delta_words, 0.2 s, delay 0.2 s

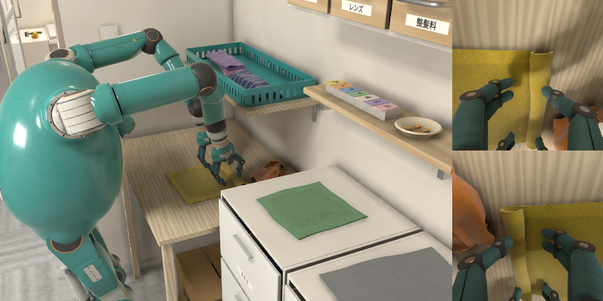R -5 829 1496, 21 97 14, -90 24 -37, 46, tips 0 -32 145, 12 31 146, -12 31 147. L -59 830 1620, 24 97 5, 89 -24 38, 45, tips 0 32 145, 12 -31 146, -12 -31 147. Base. Camera 868, -1 43 90, 100 3 0

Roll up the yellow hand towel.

R right 20 down 3 away 9 tipleft 1 open 1t500500500i500501500m500500499 L right 19 down 3 away 9 tipleft 1 open 1t500500500i500499500m500500500 B500500500
